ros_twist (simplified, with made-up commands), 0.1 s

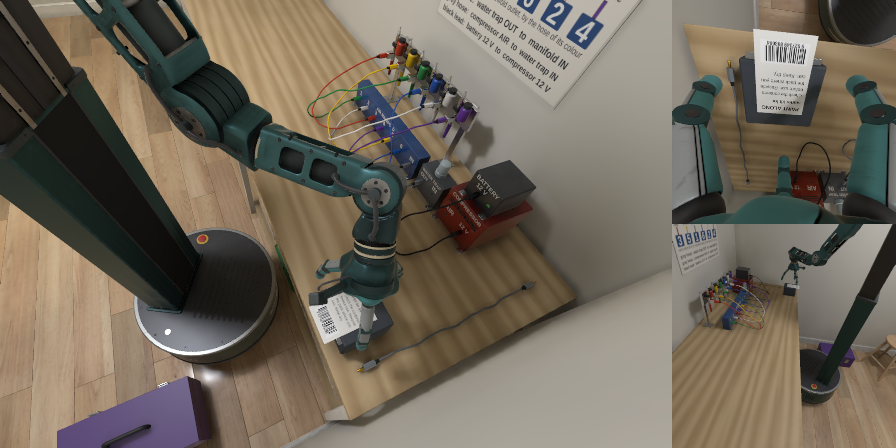R 517 -217 889, 2 3 -100, -9 100 2, 148, tips 0 -84 153, 73 42 152, -73 42 152. Base. Camera 441 -419 1432, 3 55 -84, 99 9 9

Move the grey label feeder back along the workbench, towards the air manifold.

twist: {linear: {x: -0.002, y: -0.015, z: -0.005}, angular: {x: 0.00, y: 0.00, z: 0.00}}
gripper: {position: 0.148}
thumb: {thumb_x: 0.000, thumb_y: 0.000, thumb_z: 0.000}
index: {index_x: 0.000, index_y: 0.000, index_z: 0.000}
middle: {middle_x: 0.000, middle_y: 0.000, middle_z: 0.000}
cmd_vel: {linear: {x: 0.000, y: 0.000}, angular: {z: 0.00}}
